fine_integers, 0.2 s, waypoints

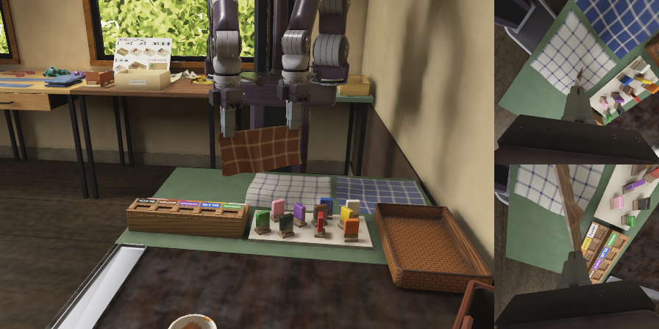R 504 -57 217, 0 -1 -100, 81 59 -1, 2. L 387 104 215, 0 0 -100, 81 59 0, 2. Base. Camera 1514 204 525, -91 -19 -36, -20 98 0
50368,-5690,21727,14266,27931,-131,203,38708,10383,21501,-14235,-27991,3,197,0,0,0

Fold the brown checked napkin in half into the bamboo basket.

50379,-5932,21706,14293,27881,-87,255,38614,10274,21498,-14252,-27935,-84,189,708,1997,-3
